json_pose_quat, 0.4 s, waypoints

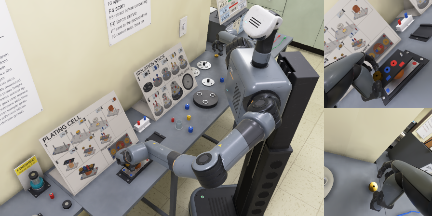R -41 -883 36, 0 0 -100, 25 -97 0, 24, tips 17 19 108, 26 74 109, 6 44 75, -13 40 67. L 592 91 58, 0 0 -100, -58 81 0, 11, tips 17 -27 107, 26 -64 109, 6 -45 63, -14 -43 56. Base. Camera 505 948 1167, -6 -74 -67, -100 8 0
{"right": {"position": [-0.041, -0.883, 0.036], "rotation": [0.001, 0.992, 0.128, 0.001], "gripper": 0.024, "thumb": [0.017, 0.019, 0.108], "index": [0.026, 0.074, 0.109], "middle": [0.006, 0.044, 0.075], "ring": [-0.013, 0.040, 0.067]}, "left": {"position": [0.592, 0.091, 0.058], "rotation": [0.002, -0.305, 0.952, -0.001], "gripper": 0.011, "thumb": [0.017, -0.027, 0.107], "index": [0.026, -0.064, 0.109], "middle": [0.006, -0.045, 0.063], "ring": [-0.014, -0.043, 0.056]}, "base": [0.000, 0.000, 0.000]}

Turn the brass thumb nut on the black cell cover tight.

{"right": {"position": [-0.040, -0.883, 0.036], "rotation": [0.002, 0.992, 0.127, 0.000], "gripper": 0.023, "ring": [-0.013, 0.040, 0.066]}, "left": {"position": [0.594, 0.089, 0.058], "rotation": [0.001, -0.051, 0.999, 0.003], "gripper": 0.000, "thumb": [0.019, -0.036, 0.104], "index": [0.024, -0.052, 0.103], "middle": [0.006, -0.044, 0.065], "ring": [-0.013, -0.042, 0.057]}}
